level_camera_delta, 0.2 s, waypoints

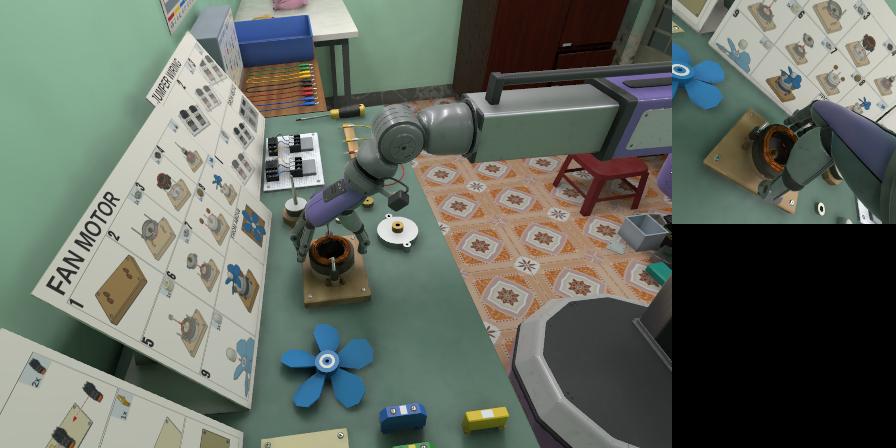R -41 484 494, 0 100 0, -99 0 -10, 90, tips 15 -5 122, 22 100 120, 4 100 123, -12 97 120, -28 95 102. Base. Camera 538, -4 65 76, 100 7 0

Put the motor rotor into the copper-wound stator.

R499486500500500500498t500500500i500499500m500499500r500502500l500501499
